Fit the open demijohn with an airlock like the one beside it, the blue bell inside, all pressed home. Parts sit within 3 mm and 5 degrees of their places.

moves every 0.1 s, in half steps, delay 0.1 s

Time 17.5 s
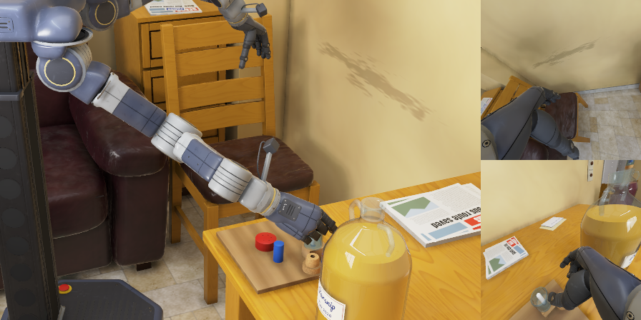C527 R548697566539571559583500445036t515512625i515582626m506543574r490540566l479539559e469673616 L515664727503600495440498420096t515512623i521394624m504394625r487393622l472396602e454619772

R497552508500468500500
R498546506500476500500
R498538503500486500500
R498526503500494500500
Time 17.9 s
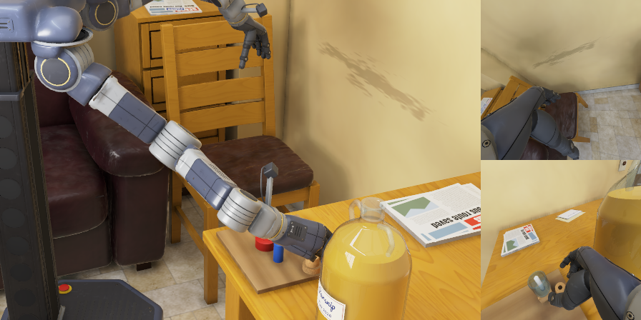C527 R547709568524571566594500466036t515512625i515582626m506543574r490540566l479539559e469673606 L515664727503600495440498420096t515512623i521394624m504394625r487393622l472396602e454619772

R497516501
R497508501
hold
hold
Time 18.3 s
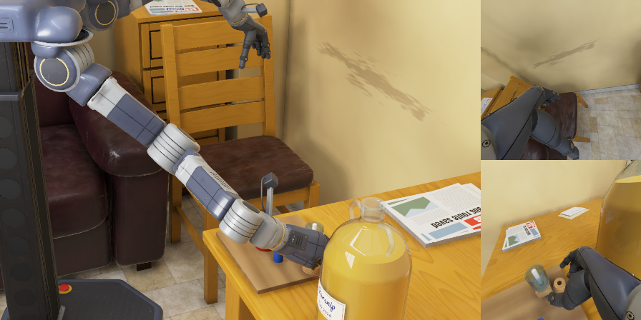C527 R547713568522571567595500469036t515512625i515582626m506543574r490540566l479539559e468674604 L515664727503600495440498420096t515512623i521394624m504394625r487393622l472396602e454619772

hold
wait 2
R499498502e506494502
hold
hold
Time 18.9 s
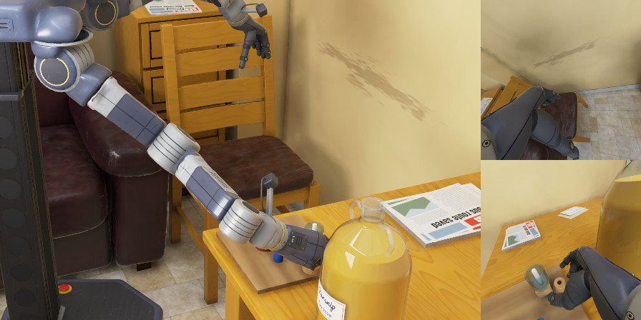C527 R547713568522571567595500468036t515512625i515582626m506543574r490540566l479539559e469673604 L515664727503600495440498420096t515512623i521394624m504394625r487393622l472396602e454619772

hold
R497508501t500505500i500498500
R500520500t501513499i501490499m500500498r500501499l500501499
R500530500t500505500i500497500m499500500r500500501l500501500
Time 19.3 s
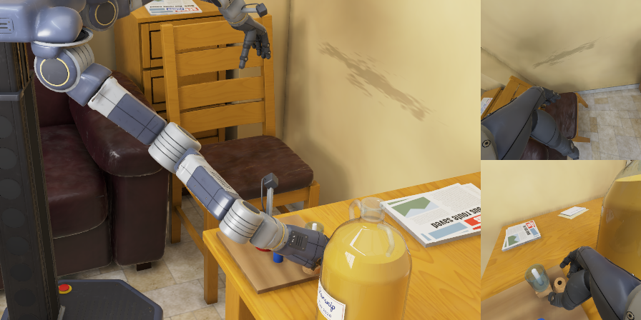C527 R547714568522571567595500468035t515513625i515582626m506543574r490540566l479539559e469673604 L515664727503600495440498420096t515512623i521394624m504394625r487393622l472396602e454619772

R498534499t500497500i500501500m500500501r500500501l500500501
R498530499498500499500m500500501
R497524501
R497518501
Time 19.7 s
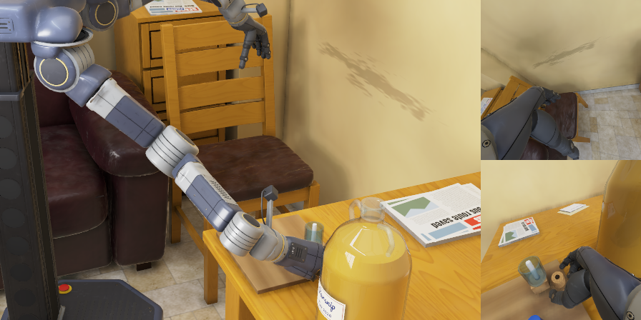C527 R547721568522571567595500469031t515515624i515579626m506543574r490540566l479539560e467675603 L515664727503600495440498420096t515512623i521394624m504394625r487393622l472396602e454619772

R498512499
hold
hold
hold
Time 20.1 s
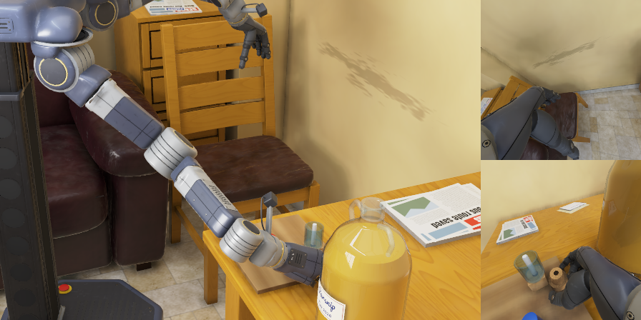C527 R547724568522571567595500469033t515514624i515580626m506543574r490540566l479539560e467675602 L515664727503600495440498420096t515512623i521394624m504394625r487393622l472396602e454619772

Rt500506500i500495500
hold
Rt500506500i500495500
Rt500504500i500494500
Rt500504500i500494500
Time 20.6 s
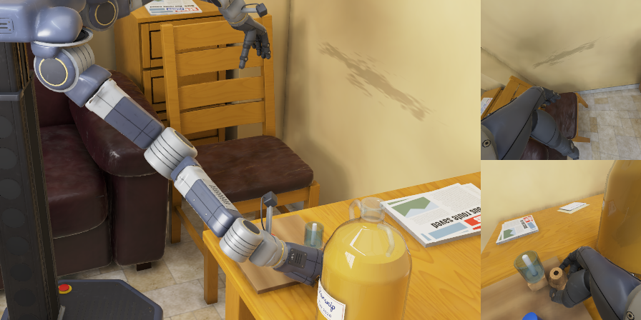C527 R547724568522571567595500469025t515519624i515575626m506543574r490540566l479539560e467675602 L515664727503600495440498420096t515512623i521394624m504394625r487393622l472396602e454619772

Rt500501500i500498500
Rt501510498i501490498m500500499r500500498l500500499
Rt501520495i502481495m500500497r500500497l501500497
Rt502526493i503475492
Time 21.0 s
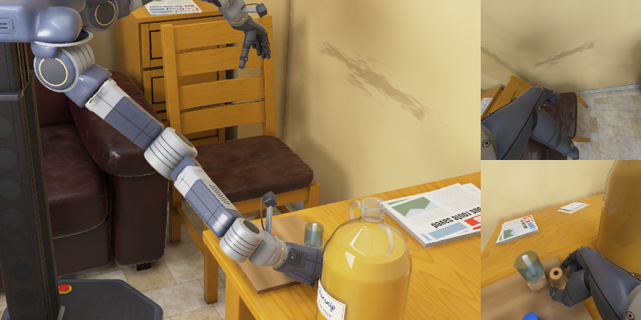C527 R547724568522571567595500469022t515521624i515572626m506543574r490540565l479539559e467675602 L515664727503600495440498420096t515512623i521394624m504394625r487393622l472396602e454619772

Rm500500497r500500497l501501497
R498492499t502526493i503473492m500500497r500500497l501500497
R497480493m500500497r500500497l500500498
R497462491t502527492i504474492m500500497r500500497l500500498
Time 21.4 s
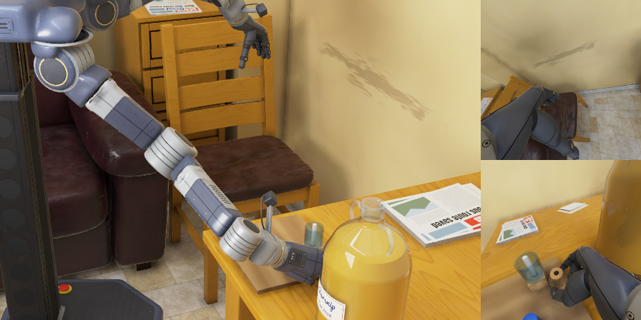C527 R547723568522571567595500468021t515521624i514571625m506543569r490540561l479539555e467675602 L515664727503600495440498420096t515512623i521394624m504394625r487393622l472396602e454619772

R496446488
R495430490494498501500m500500497r500501497l500501498
R493416496481498504500e515482524
R494414506469498508500m500500497l500501498e516484539
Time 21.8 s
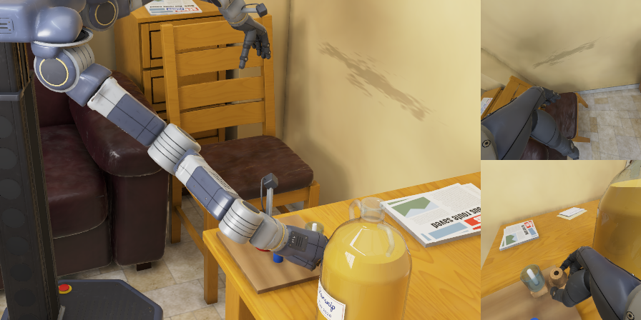C527 R546710565521574564595499469020t515522624i514571625m506543566r491540558l479540553e469673603 L515663726503600495440498420096t515512623i521394624m504394625r487393622l472396602e454619772

R495420516466498509500t502526492m500501498r499501499
R494428525466498509500
R493440533465498511500
R492452542466498512500m500501499r500501499l500501499
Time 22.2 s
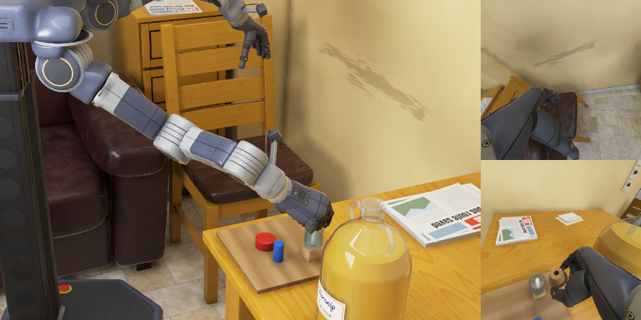C527 R545694568515590542595498470021t515522624i514571625m506544564r490541557l478541552e471671612 L515664727503600495440498420096t515512623i521394624m504394625r487393622l472396602e454619772

R492464550467498510500
R491476554466498509500
R492486557465498511500
R492496557465498511500
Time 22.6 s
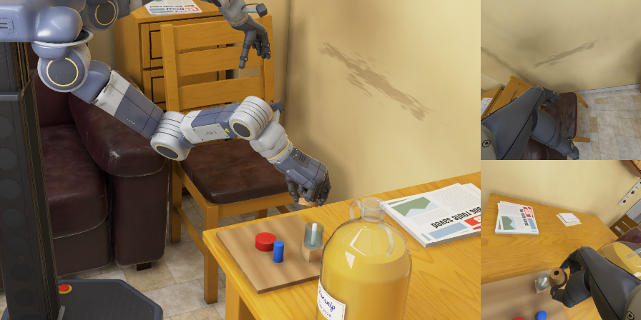C527 R543687579507598516596497472021t515522624i514571625m506545563r490542556l478542551e467674622 L515664727503600495440498420096t515512623i521394624m504394625r487393622l472396602e454619772

R492504557466498509500
R492512557466498509500
R493518555466496509500e466520530
R493524552465496511500
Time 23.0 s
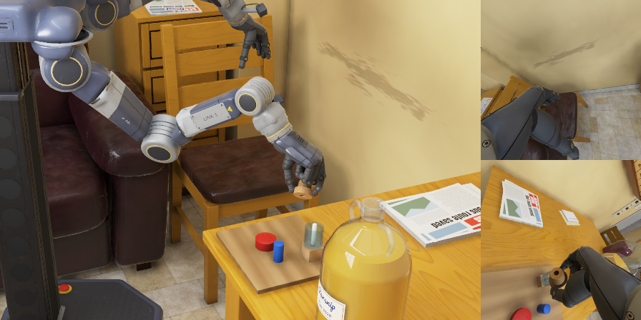C527 R542689590500599489597497474021t515522624i514571625m506545563r490542556l478542551e460680629 L515664727503600495440498420096t515512623i521394624m504394625r487393622l472396602e454619772

R491530551465498511500
R492536550466500509500
R493540548466498509500
R492546545465498511500
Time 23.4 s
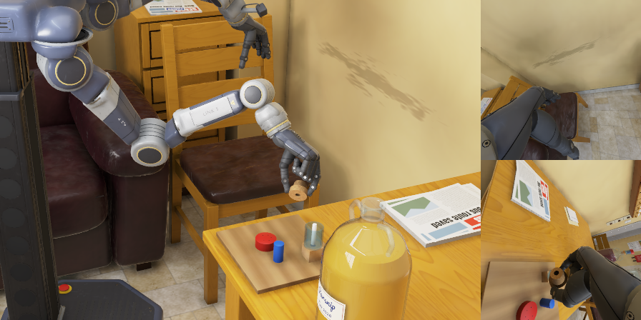C527 R540696601493592463597498476021t515522624i514571625m506545563r490542556l478542551e451685634 L515664727503600495440498420096t515512623i521394624m504394625r487393622l472396602e454619772

R491552544465498511500
R491558540467498510500
R493564533469498508500
R494560525475498505500
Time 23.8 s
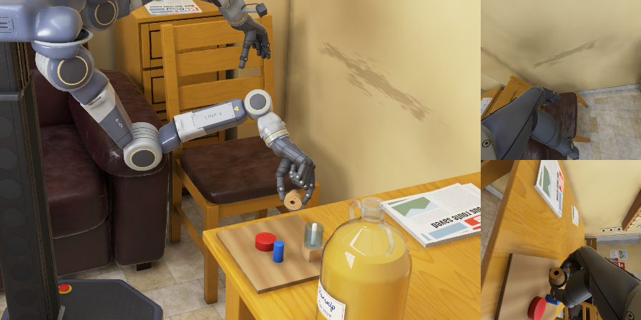C527 R538708610487578439598499478021t515522624i514571625m506545563r490542556l478542551e446688635 L515664727503600495440498420096t515512623i521394624m504394625r487393622l472396602e454619772

R495552516483500504500
R496540507492500502500t501526493r500501500
R496526502497500501500
R498512499
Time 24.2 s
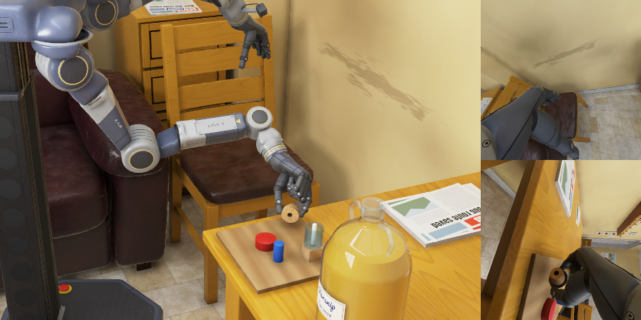C527 R538718613485570430598499479021t514522624i514571625m506545563r490542556l478542551e444689634 L515664727503600495440498420096t515512623i521394624m504394625r487393622l472396602e454619772

hold
hold
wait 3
R498500496
hold
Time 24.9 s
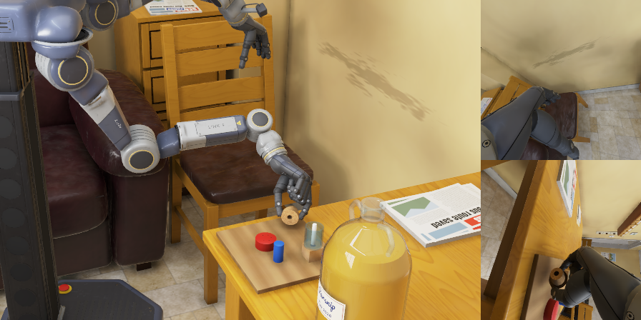C527 R538719613485570431598499478021t514522624i514571625m506545563r490543556l478542551e444689634 L515664727503600495440498420096t515512623i521394624m504394625r487393622l472396602e454619772

hold
hold
R498500499
R498506499
R498510499
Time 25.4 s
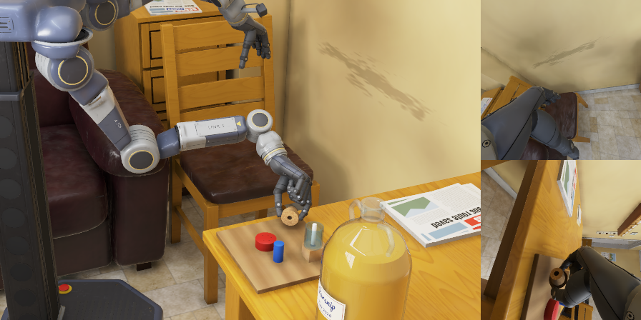C527 R538720612485570431598499478021t514522624i514571625m506545563r490543556l478542551e444689634 L515664727503600495440498420096t515512623i521394624m504394625r487393622l472396602e454619772

R498510499
R498510499
R497510498
R497506498
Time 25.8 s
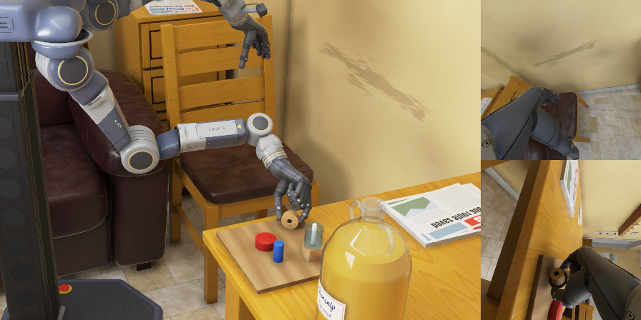C527 R538722612485570430598499478021t514522624i514571625m506545563r490543556l478542551e444689634 L515664727503600495440498420096t515512623i521394624m504394625r487393622l472396602e454619772

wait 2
Rt502514497i502487497
R498500499t501500500i500499500
Rt500498500i500501500
R499498497503500499500t500497500i500502500
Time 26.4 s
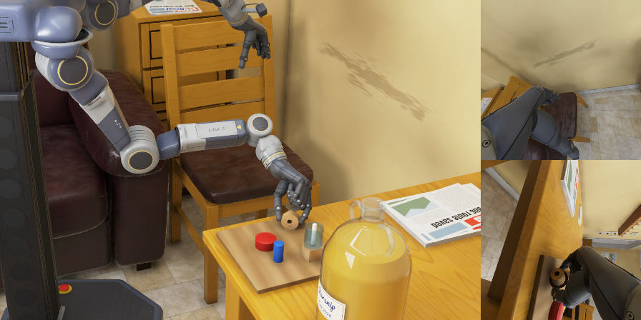C527 R538722613485570430598499479023t512520624i514573625m506545563r490543556l478542551e444690633 L515664727503600495440498420096t515512623i521394624m504394625r487393622l472396602e454619772

R498496496510500499500t500497500i500503500
R496494495517500496500t501493500i500507500m500499503r500499502l500499501
R497494493525498495500t502495500i501506500m500499507r500498504l501497503
R497496493532498495500m500498507r500499503l501498505
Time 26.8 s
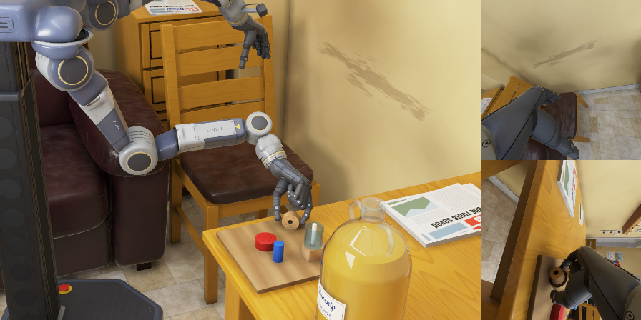C527 R538722612487577437598500479031t513515624i514578625m506544564r490542557l478541551e443690633 L515664727503600495440498420096t515512623i521394624m504394625r487393622l472396602e454619772

R498494492533500493500i501501500m500499507r500499506
R497494491533500493500t501500500m500500505l500500502
R497496491535500494500r500499505l500501503
R498496492536500492500r500500502e496502500
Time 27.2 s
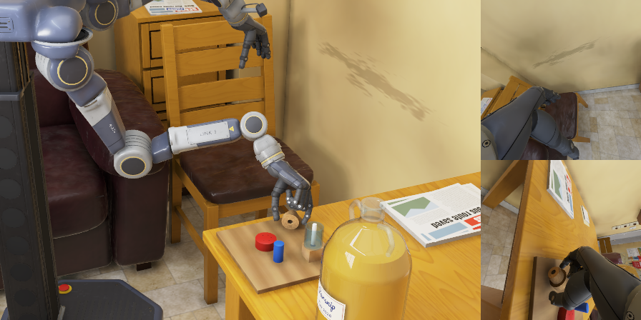C527 R538722612491591459598500479033t514513624i515580625m506543573r490541563l479539556e441692632 L515664727503600495440498420096t515512623i521394624m504394625r487393622l472396602e454619772

R497496491533500493500m500500501r500500502l500500503
R495498492533500493500
R497498491533500493500
R497496491533500493500
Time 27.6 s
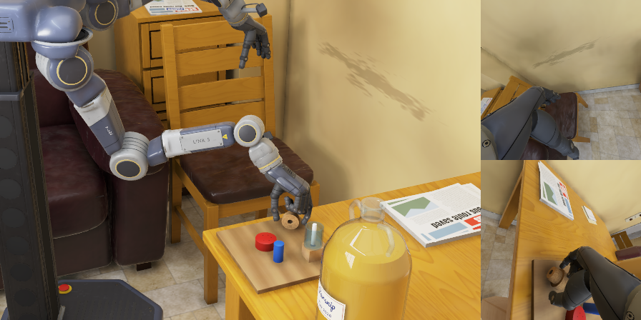C527 R538722611496599485598500479033t515514624i515580625m506543574r490540566l478539559e439693631 L515664727503600495440498420096t515512623i521394624m504394625r487393622l472396602e454619772

R498498492533498493500
R497500491535498494500
R497500491535500494500
R498500492533500493500
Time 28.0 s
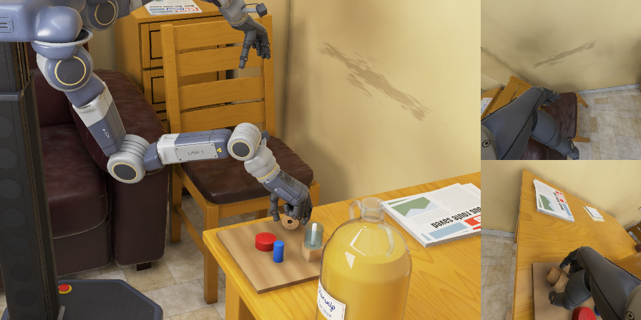C527 R537721610502599511598501480033t515514624i515580625m506543574r490540566l478539559e439693628 L515664727503600495440498420096t515512623i521394624m504394625r487393622l472396602e454619772

R497500493533500493500
R495500492535500494500
R497500491535500494500
R497500493533500493500
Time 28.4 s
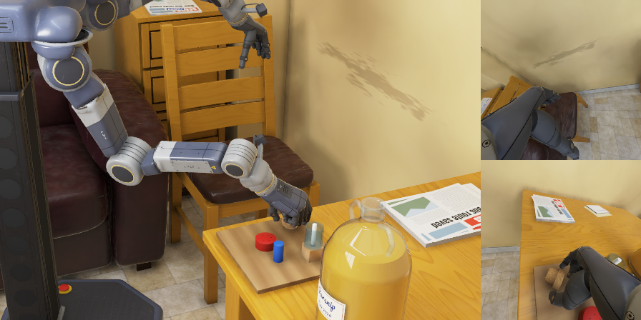C527 R537721610507593536598501481033t515514624i515580625m506543574r490540566l478539559e440694626 L515664727503600495440498420096t515512623i521394624m504394625r487393622l472396602e454619772

R497500493528500494500
R497502493520500494500
R499500497512500496500
R498500499
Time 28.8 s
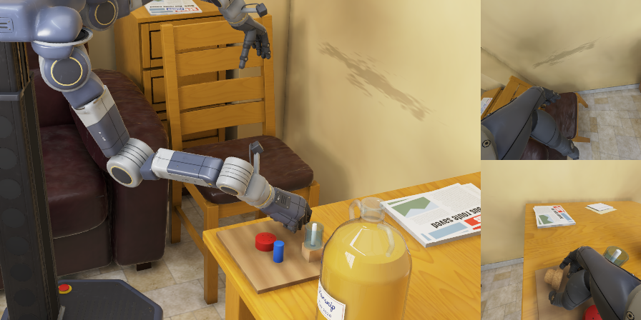C527 R537721609511584553598500481033t515514624i515580625m506543574r490540566l478539559e441694624 L515664727503600495440498420096t515512623i521394624m504394625r487393622l472396602e454619772

hold
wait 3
R497500501
hold
hold
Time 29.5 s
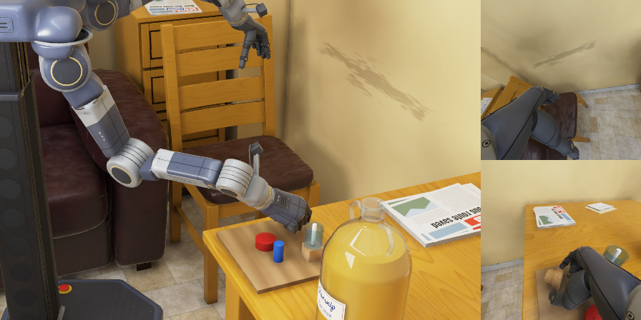C527 R537721609511584554598500481033t515514624i515580625m506543574r490540566l478539559e441694624 L515664727503600495440498420096t515512623i521394624m504394625r487393622l472396602e454619772

hold
Rt500505500i500495500
hold
Rt500505500i500495500
Rt500504500i500495500
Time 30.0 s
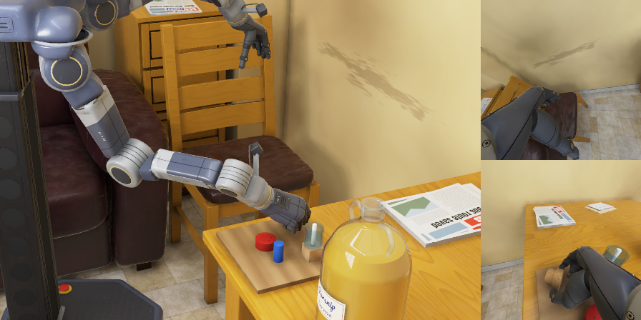C527 R537722609511584553598500481027t515517624i515576626m506543574r490540566l478539559e441694624 L515664727503600495440498420096t515512623i521394624m504394625r487393622l472396602e454619772

Rt500503500i500495500
Rt500503500i500495500
Ri500495499
Rt501513498i501486497m500500498r500500498l501500498
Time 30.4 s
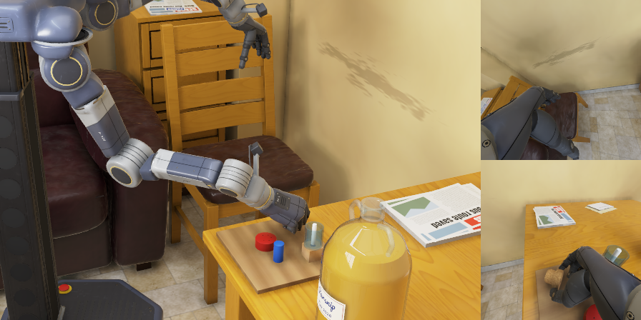C527 R537722609511584553598500481023t515519624i515572626m506543574r490540566l478539559e441694624 L515664727503600495440498420096t515512623i521394624m504394625r487393622l472396602e454619772

Rt502523494i503478493m500500497r500500497
Rt502526493i503476493m500500497l501500497
R498492499t502527492i504475492m500500497r500500497
R498480499t502526493m500500497r500500497l500500498
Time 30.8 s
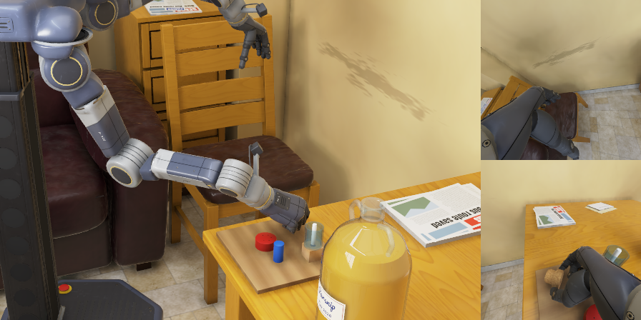C527 R537721609511584554598500481021t515521624i515571625m507543571r490540563l479539557e441694624 L515664727503600495440498420096t515512623i521394624m504394625r487393622l472396602e454619772

R498466499m500500497r500500497l500500498e516492508
R497454501m500500497r500500497l500501498
R499444497497498501500
R502444489492498502500m500500497r500501497l500501498
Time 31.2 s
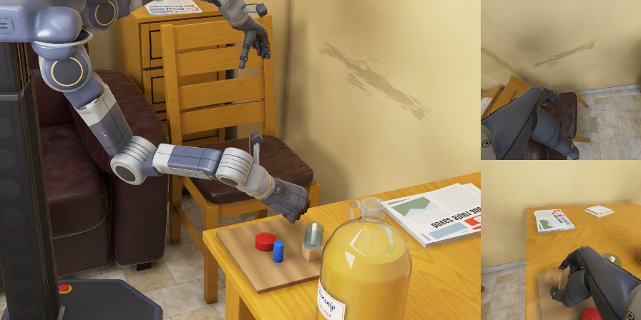C527 R537713609511584553598500481021t515521624i516571625m507544567r490540560l479540554e443693625 L515664727503600495440498420096t515512623i521394624m504394625r487393622l472396602e454619772

R505438477486498500500
R508428465478496500500m500500497l500501498
R512422455471494500500m500501498r499501498
R514422449468494501500
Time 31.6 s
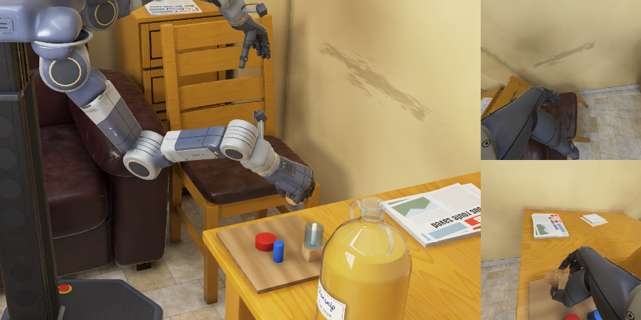C527 R539699603509591541599498483021t515521624i516571625m507544564r491541557l478541552e451688624 L515664727503600495440498420096t515512623i521394624m504394625r487393622l472396602e454619772

R513426447466494502500
R514432449464494501500t503526492m500501499r500502499
R514438452464494501500
R514442452466494502500
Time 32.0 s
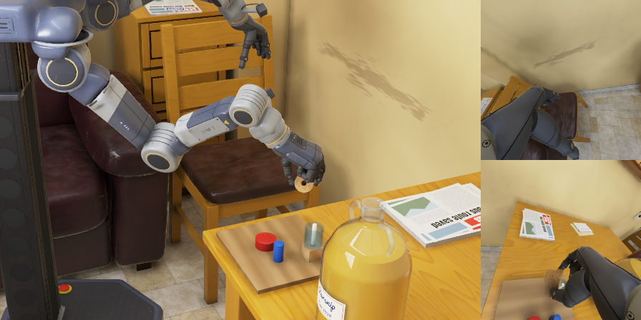C527 R543683590507598516599495489021t515521624i516571625m507545563r490543556l478541551e462680619 L515664727503600495440498420096t515512623i521394624m504394625r487393622l472396602e454619772

R511446453466494502500e531466482
R511448453465494499500
R514450452465494499500
R514452452466496502500
